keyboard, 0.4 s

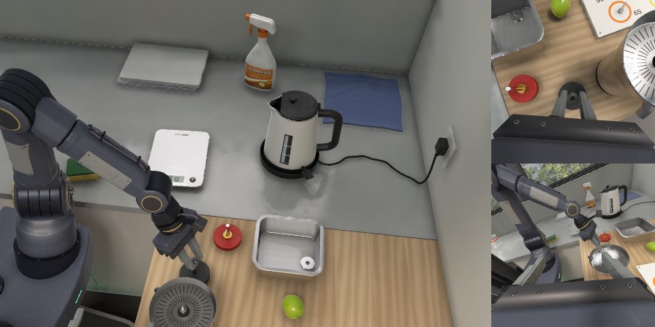R -199 799 308, -1 38 93, 96 25 -9, 110. L -91 1006 546, 33 92 -20, -54 1 -84, 23. Camera 1992, 2 76 64, 100 -3 0

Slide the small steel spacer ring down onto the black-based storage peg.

L> f12 x23
